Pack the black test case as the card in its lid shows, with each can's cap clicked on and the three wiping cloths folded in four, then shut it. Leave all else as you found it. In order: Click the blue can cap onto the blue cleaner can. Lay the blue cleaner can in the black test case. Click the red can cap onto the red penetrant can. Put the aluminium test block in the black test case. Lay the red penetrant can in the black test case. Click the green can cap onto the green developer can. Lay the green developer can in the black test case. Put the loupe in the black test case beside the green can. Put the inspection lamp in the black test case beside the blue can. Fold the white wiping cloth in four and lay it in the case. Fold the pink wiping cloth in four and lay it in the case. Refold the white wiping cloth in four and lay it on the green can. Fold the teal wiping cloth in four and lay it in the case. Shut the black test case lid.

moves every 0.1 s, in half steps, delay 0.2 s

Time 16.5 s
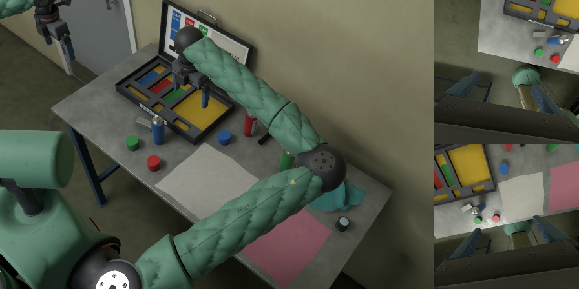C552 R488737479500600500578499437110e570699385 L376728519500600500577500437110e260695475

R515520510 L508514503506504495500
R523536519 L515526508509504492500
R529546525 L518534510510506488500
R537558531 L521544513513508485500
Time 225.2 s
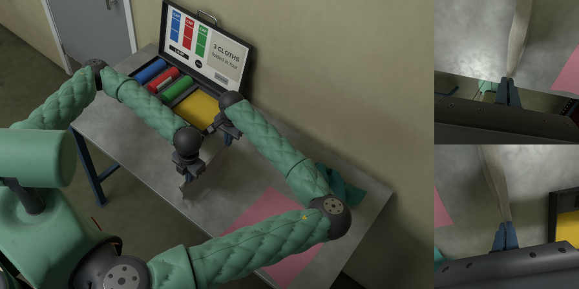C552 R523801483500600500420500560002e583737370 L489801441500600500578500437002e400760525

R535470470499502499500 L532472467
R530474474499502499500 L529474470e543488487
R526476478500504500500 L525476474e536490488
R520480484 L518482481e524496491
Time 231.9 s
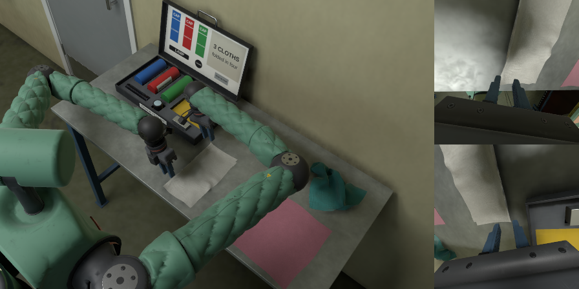C552 R504815501525595481427531560026e560738408 L467815457524595480574469440026e345770527

hold
R504494493501504501540 L500496497501504499540
R510490488506510503540 L499494499504510499540
R518488481507516504540 L499490501504516499540
R523486472508522506526 L497488503506522497531
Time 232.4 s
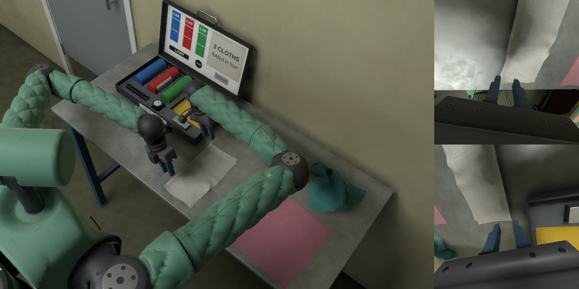C552 R504815500524595481428530562039e561738407 L467815457524595480572469438034e345770527

R528484468511526506500 L496486504507526496500
R532482467513530507500 L494486505510530496500
R532480467513530507500 L496486504510530496500
R534482466511530509500e534508446 L494486505509530497500
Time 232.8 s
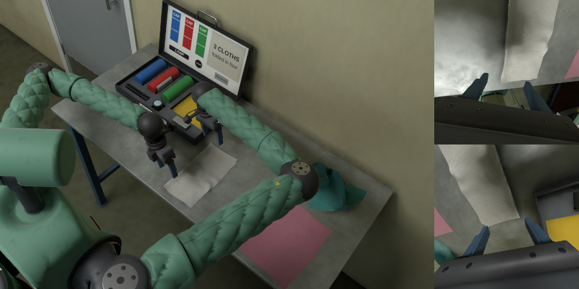C552 R509812495517597485438523575076e569739397 L467813458523595480560470426076e344767528

R532482467511530509500e530506450 L496486507507530496500
R532480464513532507500 L497486508509532495500
R531482466513532507500 L498488507510532496500
R528482465513532507500 L500488506510530496500
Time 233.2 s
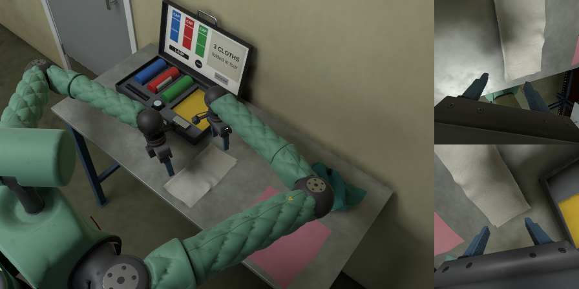C552 R516809489508599490455512589076e576740384 L466810460522596481541474413076e343765528

R522484462511530509500 L501488507510530496500
R515488464511530509500 L504490510507530496500
R508490465508532509500 L507490510507532496500
R502494465503532509500 L511492512507530496500e513488505
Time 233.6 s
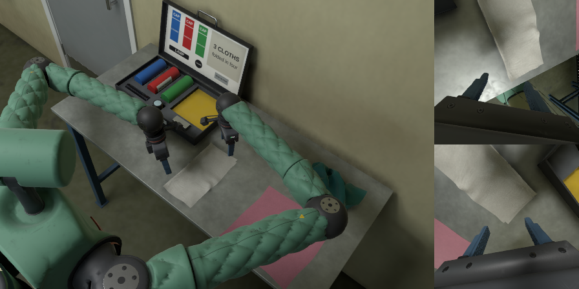C552 R521806481501600498476502597076e582741370 L466808462521596483519479404076e343762529

R495496466503532509500e509508472 L514492515509530497500
R491498464503532509500 L515492516509530497500
R487498463503532509500 L518494516507532496500
R484500463501532510500 L521496516507532496500
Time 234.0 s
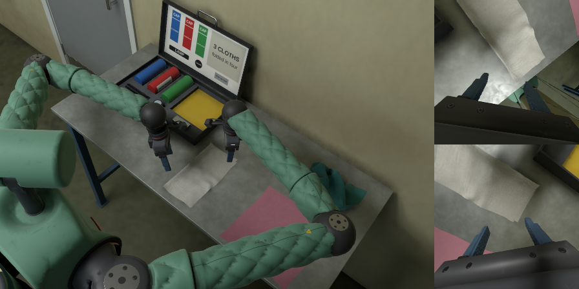C552 R522805475495600502501498600076e585743362 L468807465519597484496484401076e346760530

R484500463501534510500 L525496518507532496500
R484502463503534509500 L526496519507530496500
R483502461503532509500 L528498521507530496500
R483500461501532510500 L528498521509532495500
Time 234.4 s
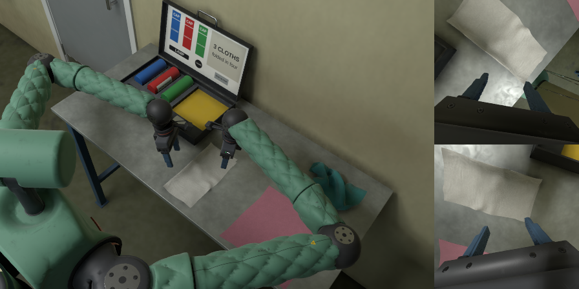C552 R519805467490599506525497597076e587746354 L473807469518597484473489404076e349759530

R483500464501532510500 L526498519507530496500
R483502464503532509500e504508472 L526498519507530496500
R484502468501530507500e505506473 L522498518507528496500
R487498471501526507500 L521496516507524496500
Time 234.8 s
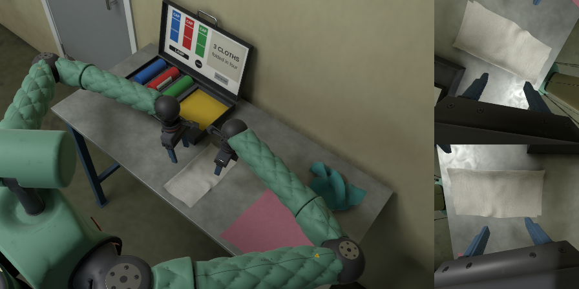C552 R515806460485598510547498588076e589748345 L479807474518597485452495412076e354758531

R489498477501518507500 L514498512504518499500
R493498484501514504500 L510498507503514497500
R495500491 L506498503
hold
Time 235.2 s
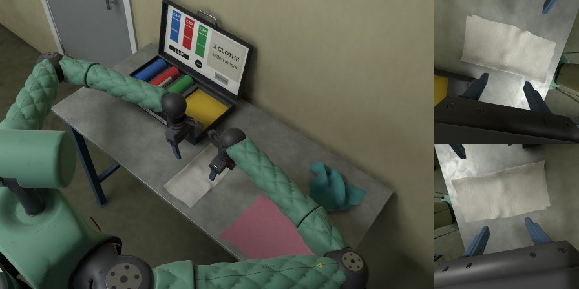C552 R513807454482597514562500579076e590749340 L483807477517598486438499422076e356758531

hold
hold
hold
hold
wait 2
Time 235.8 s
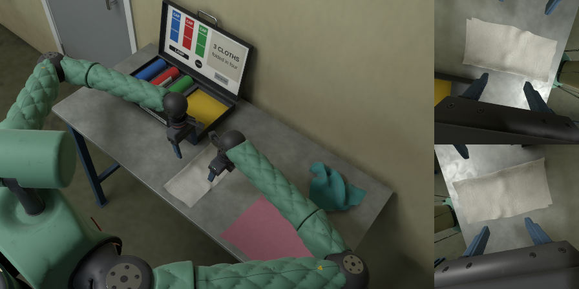C552 R512807454482597514563500578076e590749340 L483807478518597486437500423076e356758531

R496502501 L500502497
R494508503 L502508496
R491514503 L504514493
R490518504 L505520490e517508498
R487524507 L507526487
R486528508 L509528489
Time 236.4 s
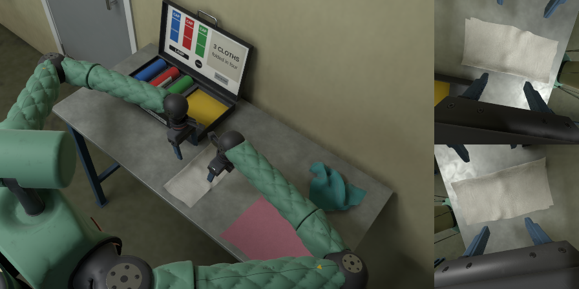C552 R511809455482597514563500578076e589751342 L484809477518597486437500423076e358759531

R486530508 L509530486
R486530508 L510528488500500500500
R486530508 L509530486
R486530508 L507532487
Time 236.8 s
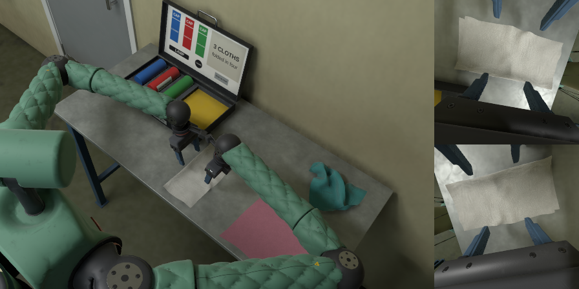C552 R509816457482597514563500578076e588755345 L486816474518597486437500423076e361763530

R490530507 L506532492
R493532504 L503532494
R497530500 L502528496
R499524499 L500524497
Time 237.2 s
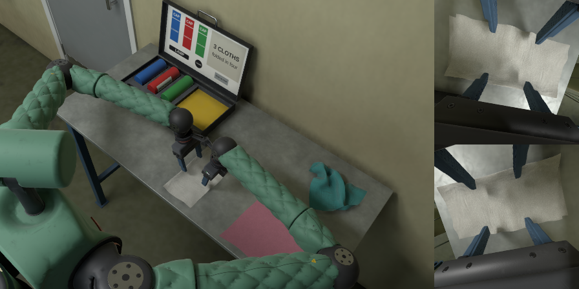C552 R506823459482597514563500578076e587759347 L488823473517597486437500423076e363767529

R499518499 L499518499
R497512497 L499512499
hold
R499502499 L499502499
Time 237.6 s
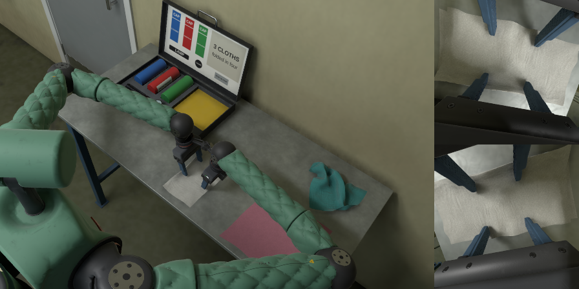C552 R506828459482597514563500578076e587761347 L488828472518597486437500423076e362769529

hold
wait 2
R499502499500500500497 L499502499501500501497
L499502499501500501508
hold
